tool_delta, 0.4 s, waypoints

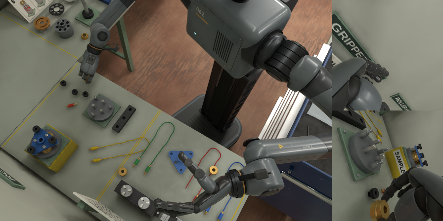R -378 1092 644, -47 88 -6, -12 -14 -98, 17, tips 16 22 123, 25 67 125, 6 45 64, -14 42 57. L 6 631 100, -89 -14 44, 46 -20 86, 96, tips 17 13 122, 29 -106 123, 6 -107 125, -18 -107 121. Camera 2023, -1 92 40, 100 1 0

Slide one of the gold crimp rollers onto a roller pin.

R528562443493503486485t502514497i499486496m500500500r500500500 L500500500500500500500
